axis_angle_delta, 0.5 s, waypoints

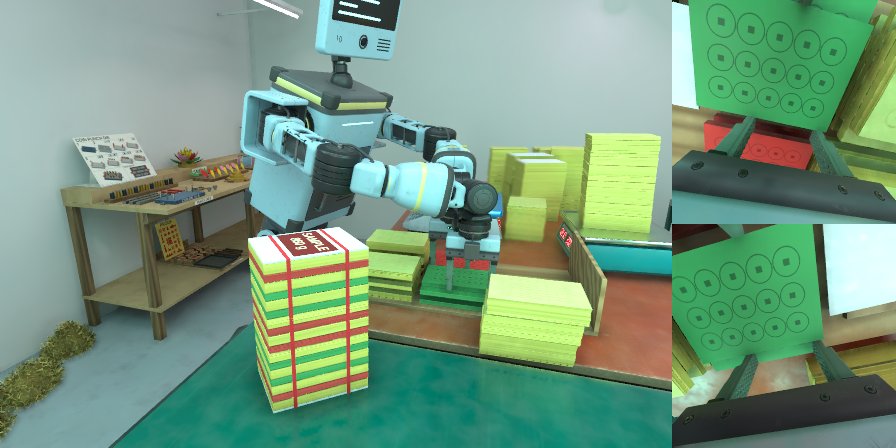R 599 -228 61, 1 -4 -100, 96 28 0, 76. L 508 -113 60, -1 3 -100, -96 -28 0, 76. Base. Camera 877 -1117 464, -57 78 -27, 81 59 -2

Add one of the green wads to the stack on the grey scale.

right position: -1.3 2.7 3.2; rotation: 0.27 0.06 -0.96 4.3; gripper: 7.6
left position: -0.1 2.0 3.4; rotation: -0.20 0.00 -0.98 4.8
